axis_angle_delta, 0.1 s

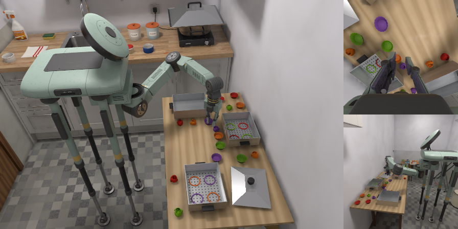R 649 -72 304, 0 -1 -100, -84 55 0, 24. Base. Camera 429 -1138 1311, 0 75 -66, 100 -4 -4

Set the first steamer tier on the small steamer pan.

position: 2.9 1.9 -1.1; rotation: 0.01 0.00 1.00 16.0
